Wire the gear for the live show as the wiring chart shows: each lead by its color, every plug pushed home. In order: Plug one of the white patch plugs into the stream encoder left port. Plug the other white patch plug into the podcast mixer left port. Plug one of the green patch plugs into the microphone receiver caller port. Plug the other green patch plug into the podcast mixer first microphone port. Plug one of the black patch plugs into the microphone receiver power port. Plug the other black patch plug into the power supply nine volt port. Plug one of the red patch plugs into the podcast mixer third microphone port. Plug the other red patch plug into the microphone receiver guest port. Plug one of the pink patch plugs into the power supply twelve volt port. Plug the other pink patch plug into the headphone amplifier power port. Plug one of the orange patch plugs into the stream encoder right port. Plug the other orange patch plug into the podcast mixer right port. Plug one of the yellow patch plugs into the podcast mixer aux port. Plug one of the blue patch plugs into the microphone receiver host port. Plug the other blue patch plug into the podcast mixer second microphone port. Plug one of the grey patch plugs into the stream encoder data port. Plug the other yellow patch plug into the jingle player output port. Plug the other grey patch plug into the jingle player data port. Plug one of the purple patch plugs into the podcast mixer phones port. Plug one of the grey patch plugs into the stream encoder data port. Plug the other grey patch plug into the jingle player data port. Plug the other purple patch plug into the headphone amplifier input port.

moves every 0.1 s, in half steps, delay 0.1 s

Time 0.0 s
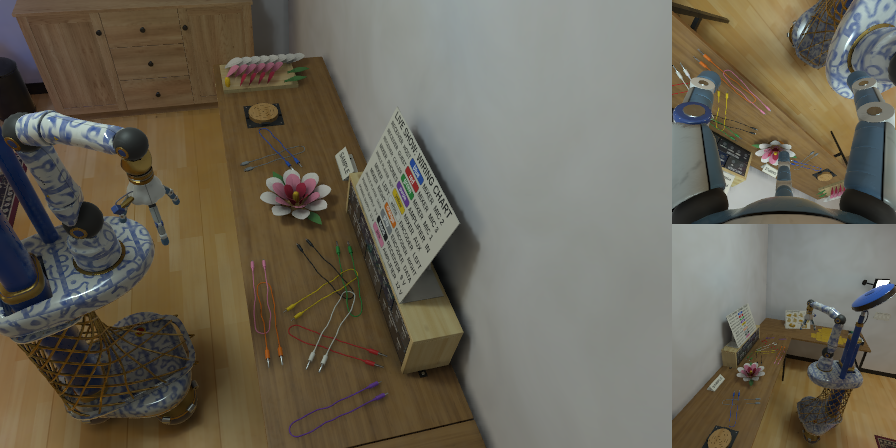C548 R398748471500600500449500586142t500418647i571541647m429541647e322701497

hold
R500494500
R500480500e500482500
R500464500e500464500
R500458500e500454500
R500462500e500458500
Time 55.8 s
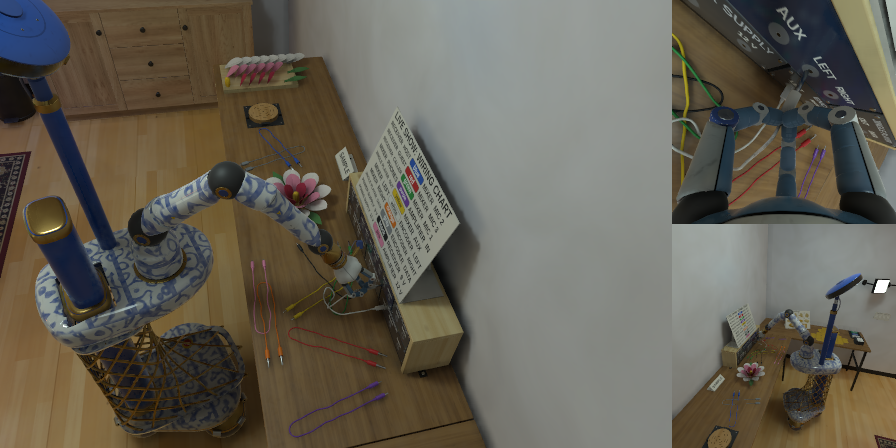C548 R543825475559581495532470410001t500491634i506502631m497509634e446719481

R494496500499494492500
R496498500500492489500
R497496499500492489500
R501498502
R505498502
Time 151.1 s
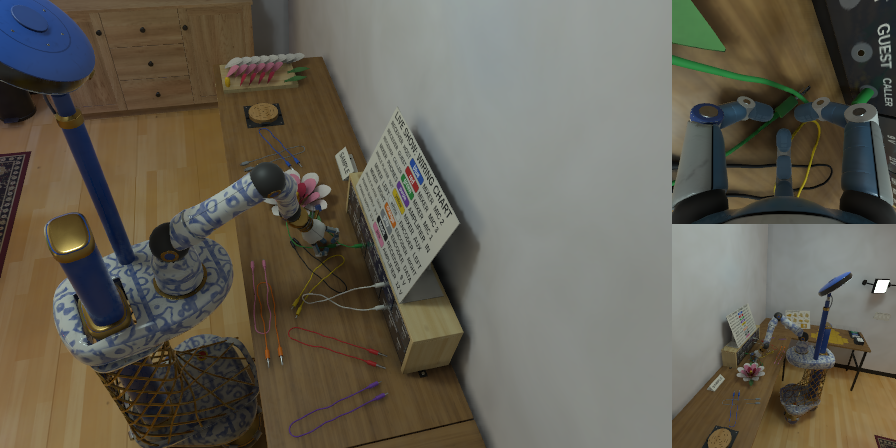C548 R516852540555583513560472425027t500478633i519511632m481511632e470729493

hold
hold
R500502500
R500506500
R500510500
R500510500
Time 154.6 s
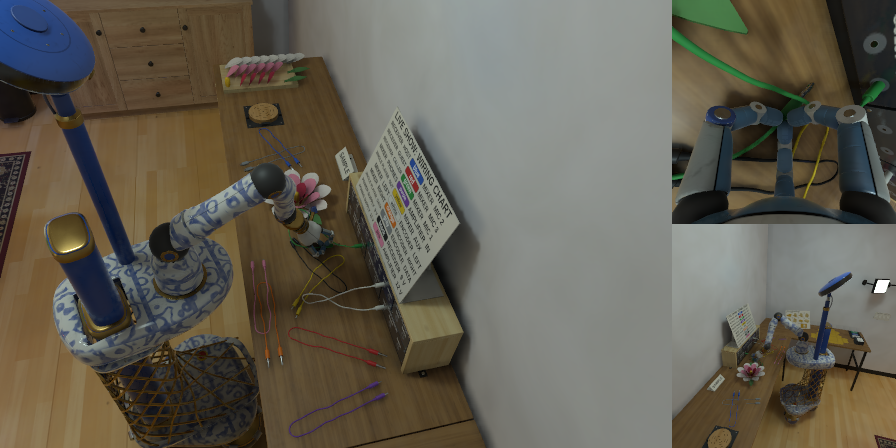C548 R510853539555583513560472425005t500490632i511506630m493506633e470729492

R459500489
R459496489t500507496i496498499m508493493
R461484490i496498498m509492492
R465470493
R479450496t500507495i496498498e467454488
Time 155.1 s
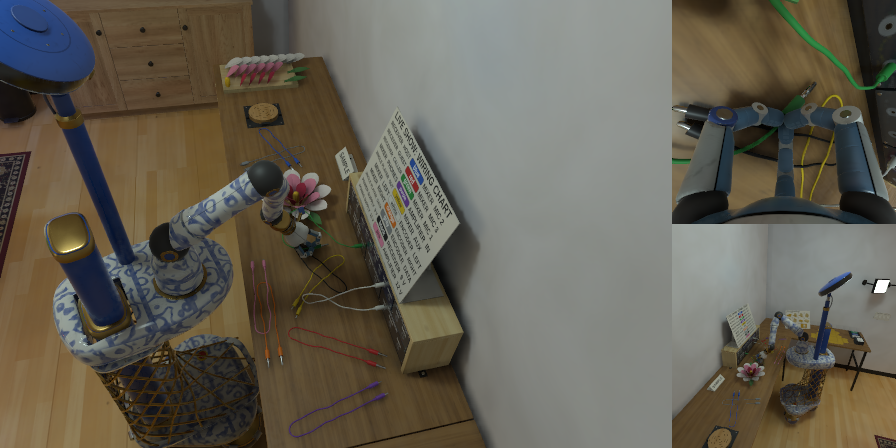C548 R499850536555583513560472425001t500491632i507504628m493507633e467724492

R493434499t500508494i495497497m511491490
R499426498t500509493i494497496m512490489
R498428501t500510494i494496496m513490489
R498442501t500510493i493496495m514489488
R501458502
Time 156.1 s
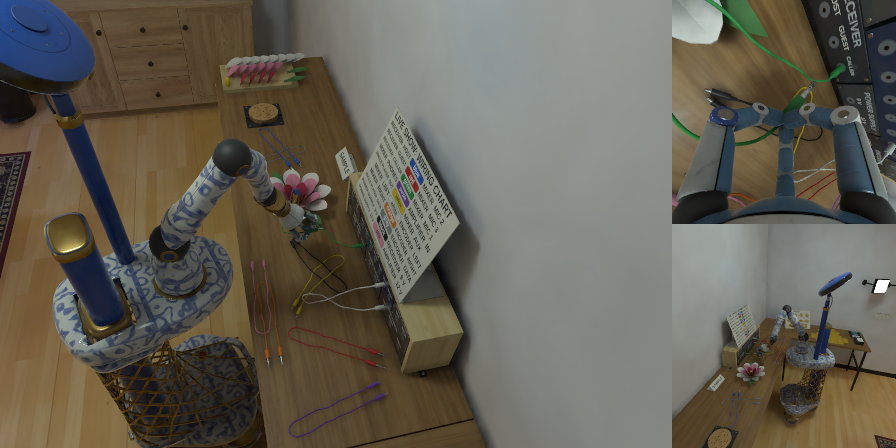C548 R498829536555583513560472425001t500492633i507504629m494507634e450707488

hold
R499502498
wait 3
R499478503
R500454504
R499428509
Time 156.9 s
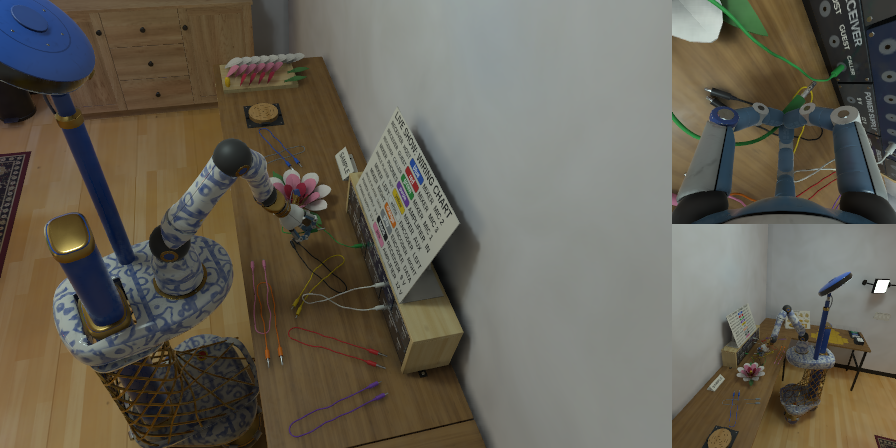C548 R497827536555583513560472425001t500492633i507504629m494507634e446704488

R500410511500502500500e421456483
R500396511t500509494i495498497m511490490
R500388511500502500500t500510493i494497496m512490489
R501390513i493496495m514489488
R503388512500502500500t500511492i492496494m514488487
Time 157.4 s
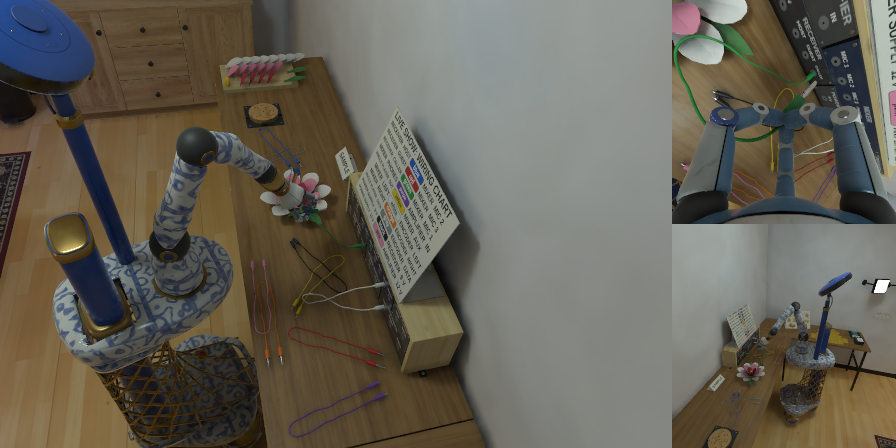C548 R497802539555582512558472424001t500492633i507504629m494507634e424694483

R503390512
R501390508498502501500i492496494m514488487
R510404487
R520424459499502503500
R531452429498502505500
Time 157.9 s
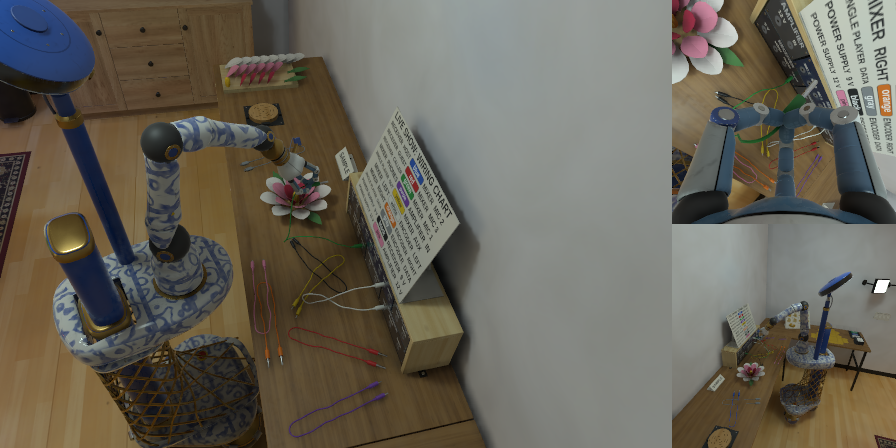C548 R499775539555583511558472423000t500492633i507503629m494507634e407691481

R535476414498502505500t500508494i495498497m511490490
R530490427498502505500e496498486
R520494450e507498480
R514496466499502503500t500509494e509500481
R513498464499502503500t500508494e507500482
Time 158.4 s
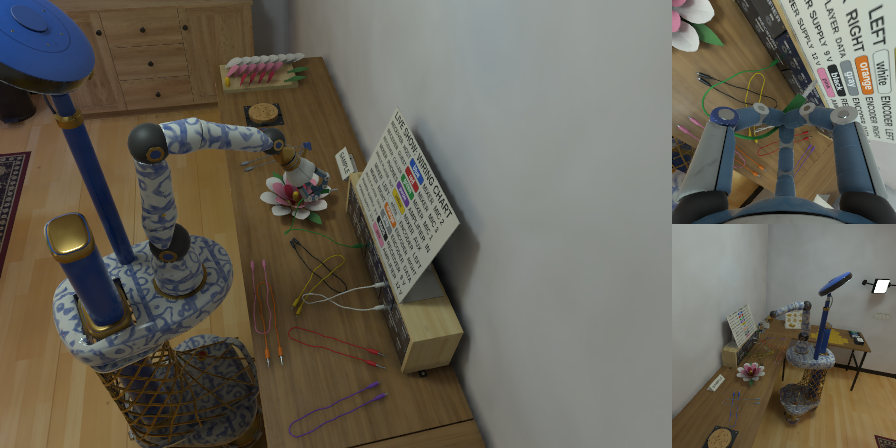C548 R505770522552585510558474423000t500492633i507503629m494507634e405691477

R513498464e507500482
R514498466499502503500e508500484
R517498458e510502478
R524496442499502503500e512502471
R529494429e515502468
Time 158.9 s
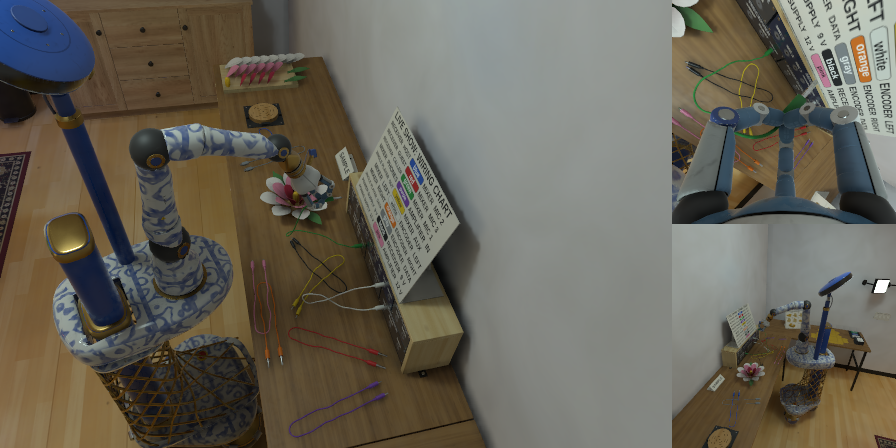C548 R509769512550586509558474423001t500492633i507504629m494507634e408691471

R533494419499502503500e518502464
R537494407499502503500e521506457
R531508420e522508458
R522530454500504500500t500509494e521508474
R505552502498504496500t500510493i493497495m513489488e520504491
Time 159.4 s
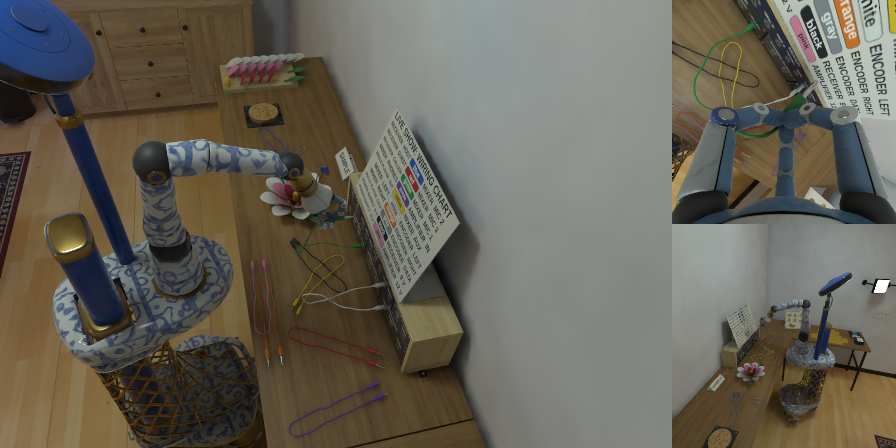C548 R517771491548587509557476422000t500492633i507504629m494507634e413693461

R490568548500502494500t500511492i492496494m514488487e520500511
R478576572501500493500e523500525
R475578580501500493500e528502531
R472578579501500493500e534504535
R472578579501500493500
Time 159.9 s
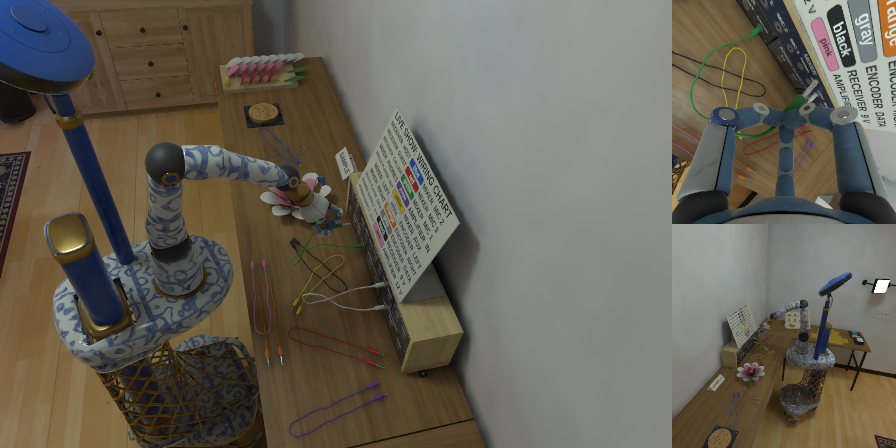C548 R514788505553584508555473421000t500492633i507503629m494507634e421693467

R472578579501500493500e560514529
R471580580501502493500e583526513
R476578577501502493500e604542504
R482576577503500492500e618558502
R505570568504500494500e620572502
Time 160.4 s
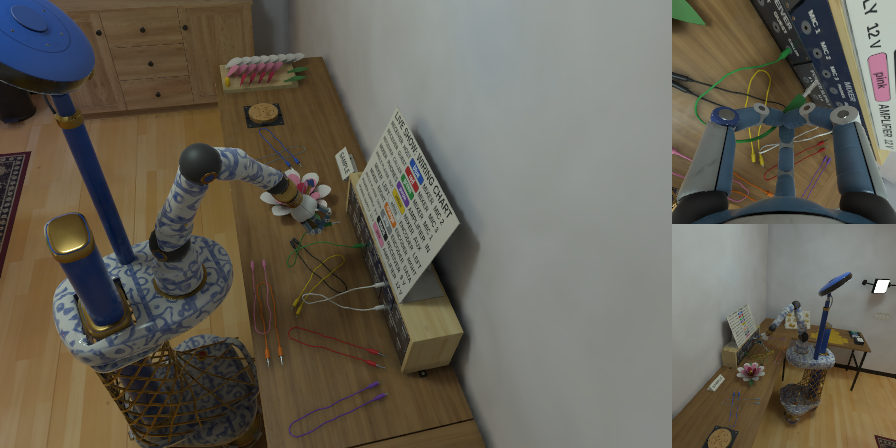C548 R508808525558581508553469421000t500492633i507503629m494507634e444702471

R534558551e607578496
R554548531501500497500e591578490
R563540521e574574486
R558530515e553556491
R546522511e537544491
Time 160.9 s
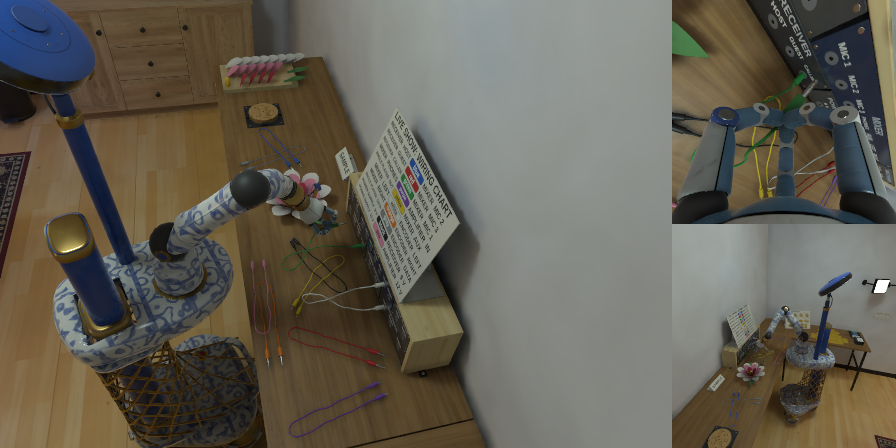C548 R519822536560580508552469421000t500492633i507503629m494507634e466721470

R528512505e524530490
hold
R504498498t500508494i495498497m511490490
R500498500502500499500
hold
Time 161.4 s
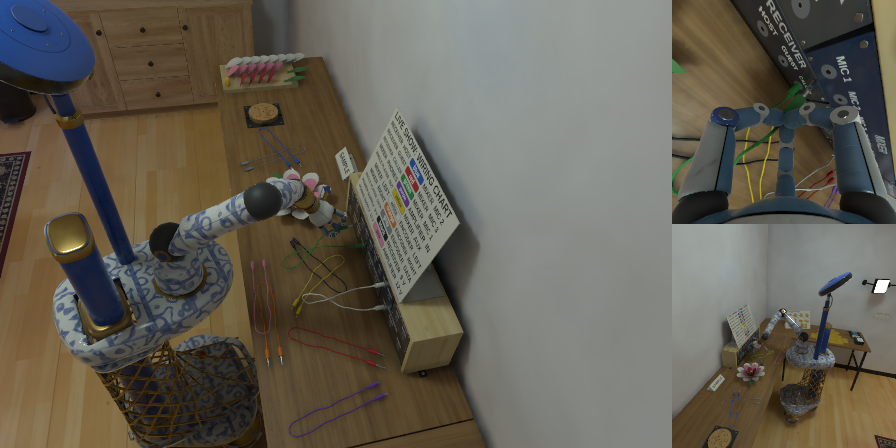C548 R524825537560579509552469421000t500492633i507503629m494507634e470725469

hold
R502498499
R506498500
R511496500501502502500
R512496502
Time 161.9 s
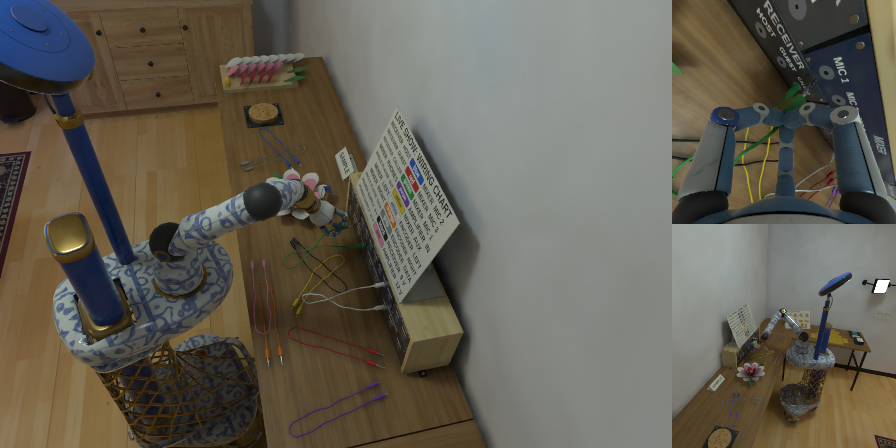C548 R525824537560580509552470420000t500492633i507503629m494507634e470725469

R512496502499502503500
R509498501499502503500
R511498500501502502500
R511498500501502502500
R509498501501502502500
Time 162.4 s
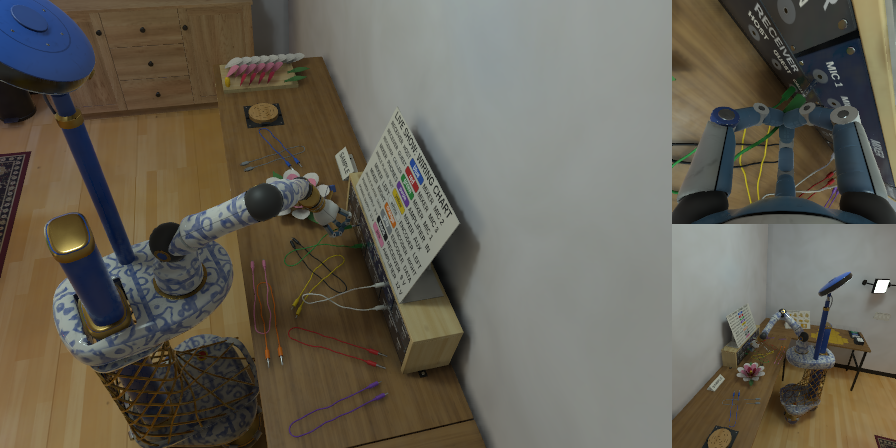C548 R528824537558581508551471419000t500492633i507503629m494507634e470726469

R510498502
R508500503
R507502501
R506502500
R506500500
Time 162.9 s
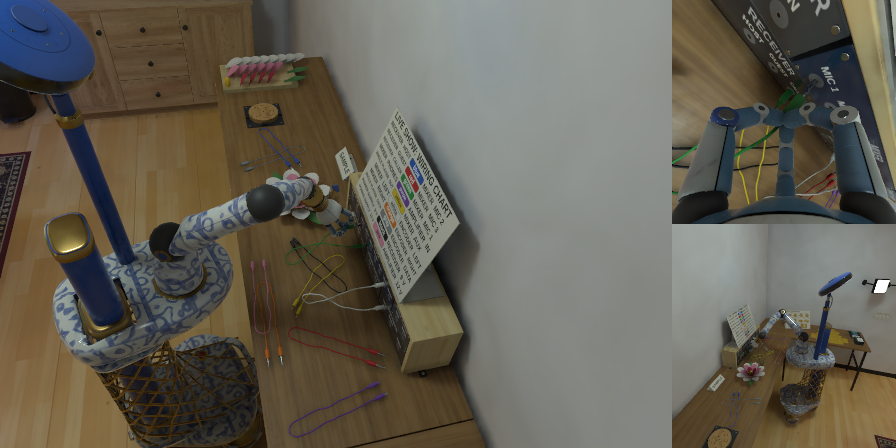C548 R530824537558581508551471419000t500492633i507503629m494507634e471727469

R507500501
R507498501
R507498501
hold
hold
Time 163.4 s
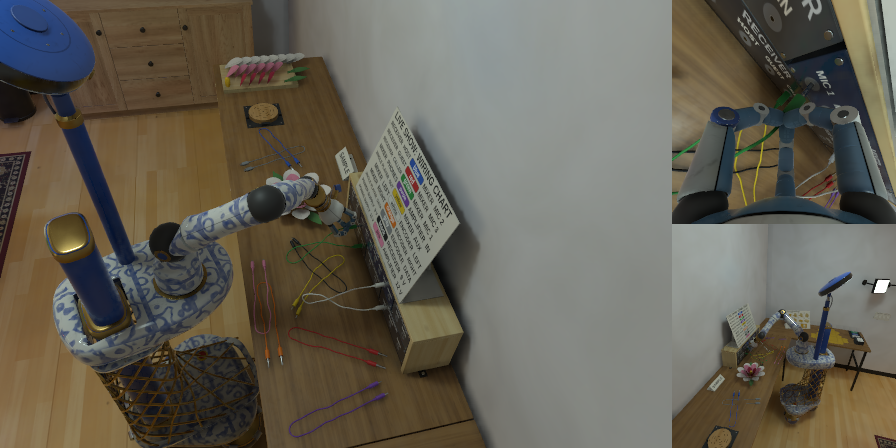C548 R531824538558581508551471419000t500492633i507503630m494507634e472728469

hold
R503500501
R505500502498500501500
R510500502
R512500502
R514500503t500510493i494497496m512489489
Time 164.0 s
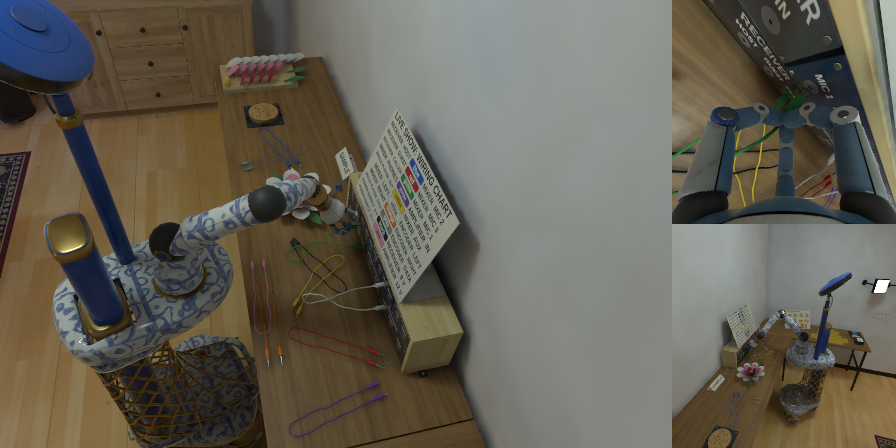C548 R532824538558581507551471419000t500492633i507503629m494507634e472729470

R516500502i493496495m513489488
R514500503t500512491i491496493m515488486
R512498502
R513500501
R514500503i492496494
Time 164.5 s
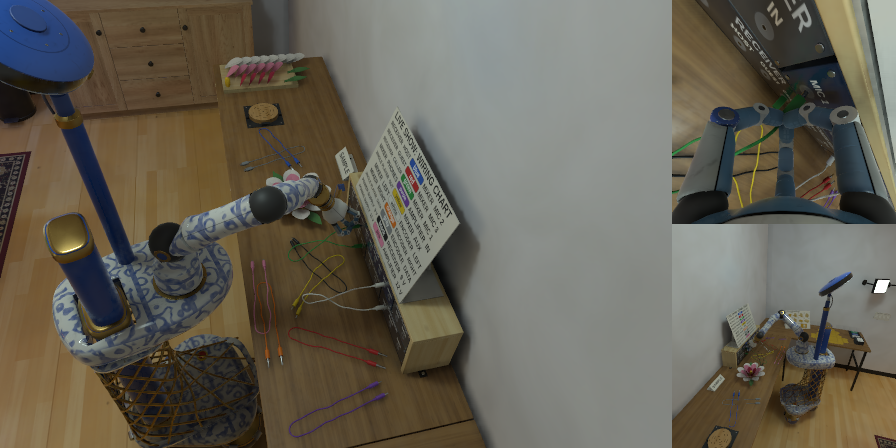C548 R534824538557582507551471419000t500492633i507503629m494507634e473730470

R516500502
R519500503
R519502503
R514502503
R513502501
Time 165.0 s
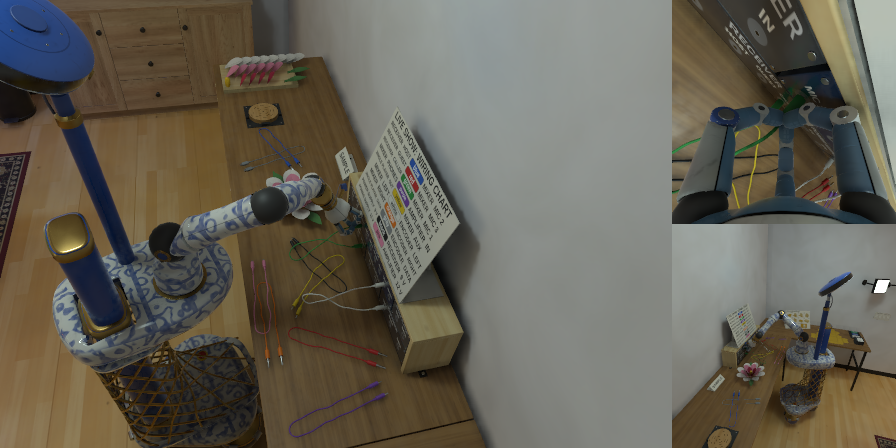C548 R536824539558581507551471419000t500492633i507503629m494507634e474731471

R514502503
R514500503
R514500503
hold
R514502503
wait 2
R506502500t500511493i492496495m514489488
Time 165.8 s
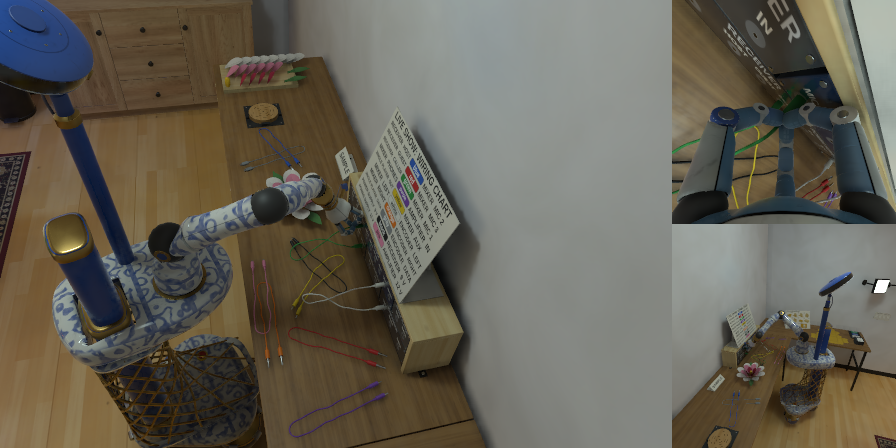C548 R537824539558581507551471419000t500492633i507503629m494507634e474731471

R502502499t500501500i502502504m503495498e505508491
R499502498t500477511i520512514m481508510e505510491
R499502498t500464513i530518515m467516512e504508494
R487496495t500466510i537522516m463519511e499502487
R475488491t500481503i541524513m478512504e493490483
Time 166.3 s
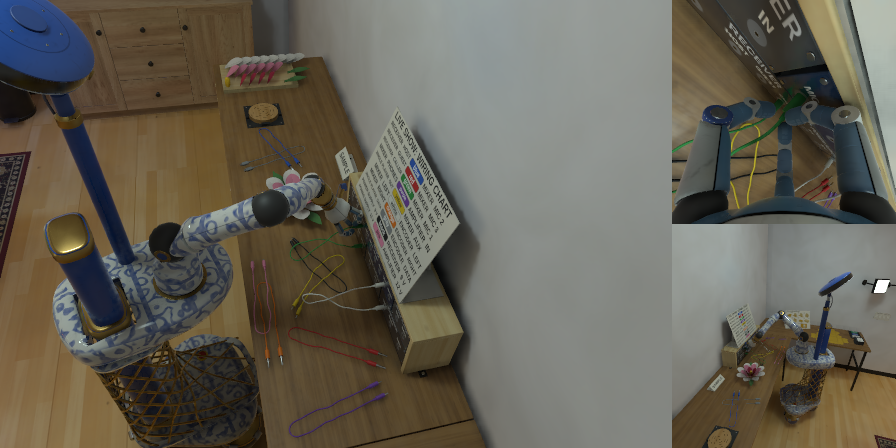C548 R536823539558581507551471419043t500465645i520511640m473516645e474732468

R449468487i529517504
R425456482499500503500i521512500m499501500
R411450479t500498500i505503499
R409446480500502504500t500498500i493496500
R416442481i490494500
